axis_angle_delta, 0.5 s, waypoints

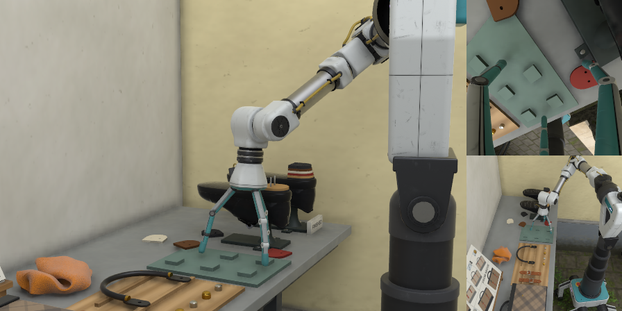R 377 -381 25, 4 10 -99, -98 -18 -6, 175, tips 0 -96 199, 84 48 199, -84 48 200. Base. Camera 31 1090 477, 24 -96 -15, -97 -24 0

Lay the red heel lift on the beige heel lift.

position: -1.7 0.7 1.7; rotation: 0.91 0.38 -0.18 0.2; thumb: 0.0 0.0 0.0; index: 0.0 0.0 0.0; middle: 0.0 0.0 0.0
base: 0.0 0.0 0.0
